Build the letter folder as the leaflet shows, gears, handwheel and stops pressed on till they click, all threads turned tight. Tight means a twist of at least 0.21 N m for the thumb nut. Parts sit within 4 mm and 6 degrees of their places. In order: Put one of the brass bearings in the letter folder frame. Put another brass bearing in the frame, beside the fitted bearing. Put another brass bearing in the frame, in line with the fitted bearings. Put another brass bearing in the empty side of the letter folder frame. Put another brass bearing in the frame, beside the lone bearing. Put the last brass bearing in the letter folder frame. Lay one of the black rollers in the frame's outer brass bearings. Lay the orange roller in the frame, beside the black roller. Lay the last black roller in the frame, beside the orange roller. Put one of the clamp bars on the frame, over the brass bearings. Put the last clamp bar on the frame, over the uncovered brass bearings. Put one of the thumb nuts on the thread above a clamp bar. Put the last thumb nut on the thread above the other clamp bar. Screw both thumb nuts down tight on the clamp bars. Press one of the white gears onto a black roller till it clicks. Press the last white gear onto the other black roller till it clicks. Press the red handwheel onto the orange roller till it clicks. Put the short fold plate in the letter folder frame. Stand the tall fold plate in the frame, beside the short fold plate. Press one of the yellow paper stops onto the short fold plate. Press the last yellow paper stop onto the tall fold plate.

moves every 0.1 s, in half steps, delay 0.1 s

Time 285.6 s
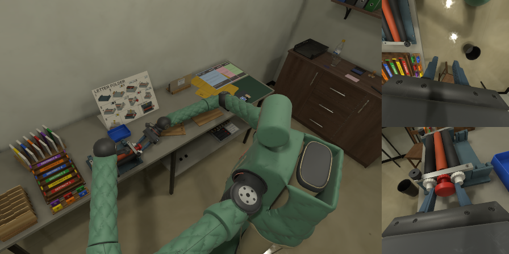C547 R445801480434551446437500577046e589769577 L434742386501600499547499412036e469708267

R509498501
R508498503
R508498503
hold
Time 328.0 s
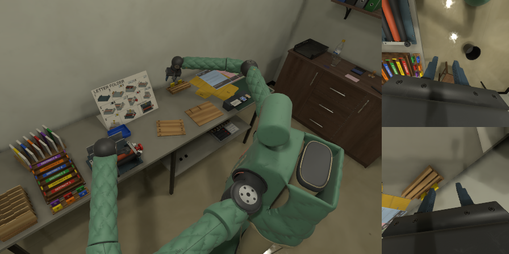C547 R486778639475593529407486466050e622714594 L435741387500600499547499412036e469707267

R517560609513452485500
R512572581511466491500
R506576551509478494500
R502562521505488496500
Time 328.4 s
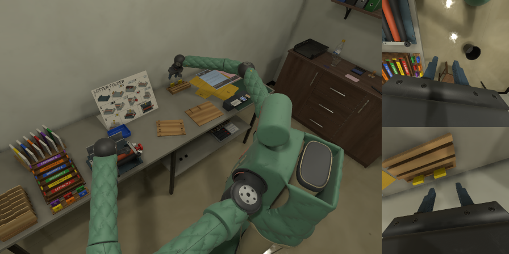C547 R489791659476593529421498439050e617719594 L434741387500600499547499412036e469707267

R502538504
R503514499
hold
hold
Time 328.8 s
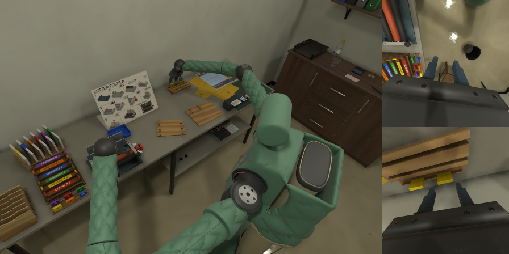C547 R489799661476592529423500436050e616721593 L435741387500600499547499412036e469707267

R501498496
R499500497
R499504497
R499512497
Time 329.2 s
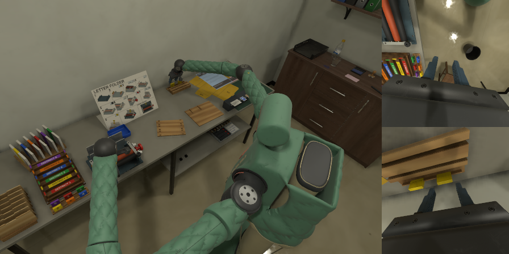C547 R488799661476593529423500436050e616722593 L435741387500600499547499412036e469707267

R501524496
R501532496
R499528497
R501520498
